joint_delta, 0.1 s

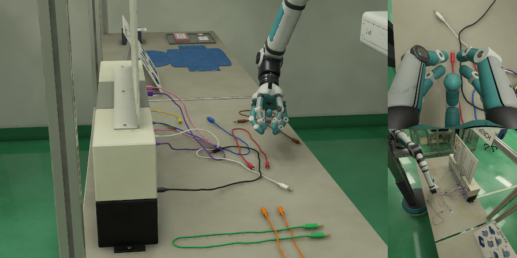R joints 69 83 68 25 74 -20, 313 -362 102, 16 74 -66, 46 -64 -61, 28, tips 0 -24 147, 23 -8 147, 12 16 146, 13 -17 93, -19 -6 146. Torso joints 970. Base. Camera 737 1249 716, -11 -93 -35, -99 12 0

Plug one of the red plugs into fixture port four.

R500509489500501501501i500500500m500500500r500500500l499500500
